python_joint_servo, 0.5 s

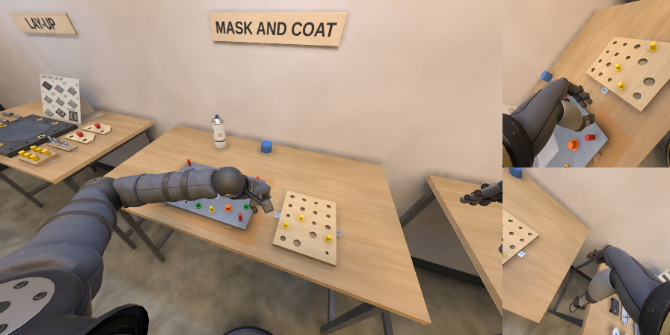R joints 94 86 -74 123 -101 77 -142, 460 -370 278, 0 0 -100, 100 0 0, 96, tips 15 -12 123, 21 106 124, 4 106 125, -13 107 122, -28 104 102. L joints 60 47 -71 126 42 -75 53, 475 109 105, 0 0 -100, -93 38 0, 19, tips 15 -30 124, 24 -63 126, 6 -63 125, -10 -41 65, -22 -40 58. Torso joints 735. Base. Head 18 41. Camera 130 26 594, 71 23 -66, 31 -95 0
right.servo_j([1.636, 1.505, -1.295, 2.143, -1.770, 1.337, -2.485])
right.gripper.move(0.096)
right.move_thumb(0.015, -0.012, 0.123)
right.move_index(0.021, 0.106, 0.124)
right.move_middle(0.004, 0.106, 0.125)
right.move_ring(-0.013, 0.107, 0.122)
right.move_little(-0.028, 0.104, 0.102)
left.servo_j([1.042, 0.818, -1.234, 2.192, 0.733, -1.316, 0.932])
left.gripper.move(0.019)
left.move_thumb(0.015, -0.030, 0.124)
left.move_index(0.024, -0.063, 0.126)
left.move_middle(0.006, -0.063, 0.125)
left.move_ring(-0.010, -0.041, 0.065)
left.move_little(-0.022, -0.040, 0.058)
torso.move(0.735)
base.move(0.000, 0.000, 0.000)
head.move(0.311, 0.721)

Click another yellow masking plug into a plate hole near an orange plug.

right.servo_j([1.636, 1.504, -1.296, 2.146, -1.771, 1.337, -2.482])
left.servo_j([1.054, 0.561, -1.320, 2.010, 0.716, -1.234, 0.791])
left.move_index(0.023, -0.063, 0.125)
left.move_ring(-0.010, -0.040, 0.066)
left.move_little(-0.021, -0.039, 0.060)
base.move(0.000, 0.000, -0.001)
